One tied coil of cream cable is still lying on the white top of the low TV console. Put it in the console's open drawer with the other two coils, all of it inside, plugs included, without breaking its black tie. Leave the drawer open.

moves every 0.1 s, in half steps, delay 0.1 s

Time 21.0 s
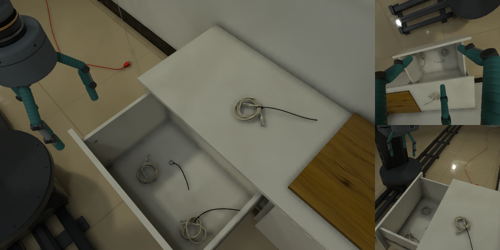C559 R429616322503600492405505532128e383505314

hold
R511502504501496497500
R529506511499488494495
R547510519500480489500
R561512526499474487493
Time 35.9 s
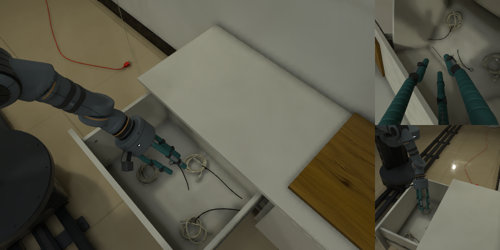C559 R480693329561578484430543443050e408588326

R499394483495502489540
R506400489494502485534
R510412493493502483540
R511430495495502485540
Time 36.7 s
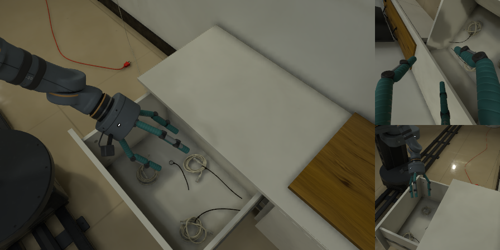C559 R481662325573566480438551441117e396567322

hold
hold
hold
hold
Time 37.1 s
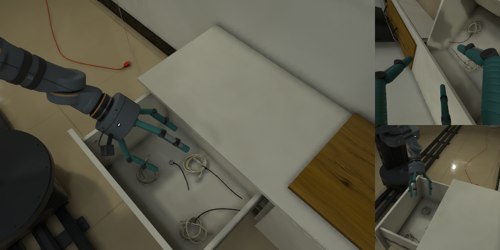C559 R481662325573565479438551441128e396567322

hold
hold
hold
hold
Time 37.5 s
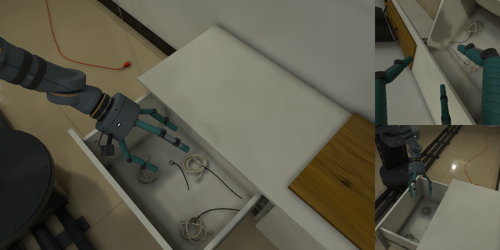C559 R481662325573565479438551441128e396567322

hold
hold
hold
hold
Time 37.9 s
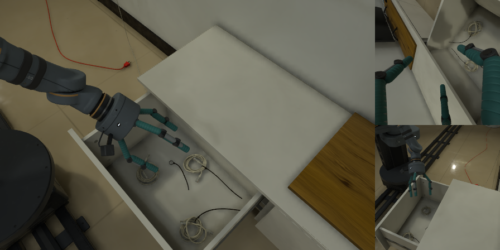C559 R481662325573565479438551441128e396567322

done
